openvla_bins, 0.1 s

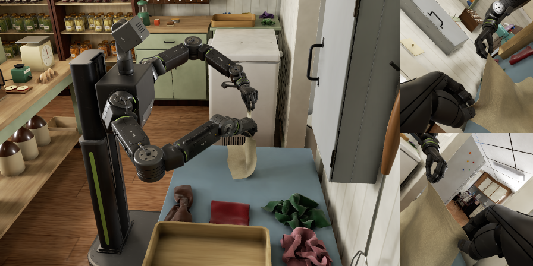R 195 6 1521, 38 61 70, 63 -72 28, 0, tips 13 37 103, 19 47 106, 5 46 104, -8 36 47, -18 35 43. L 224 -108 1734, 19 98 1, -29 4 96, 0, tips 13 -36 103, 20 -46 105, 5 -45 104, -9 -36 47, -18 -35 42. Base. Camera 1675, -3 -88 -47

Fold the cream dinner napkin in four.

135 133 129 127 128 129 0 128 128 128 128 128 128 128 128 128 128 128 128 128 128 128 135 133 130 129 129 129 0 128 128 128 128 128 128 128 128 128 128 128 128 128 128 128 128 128 128
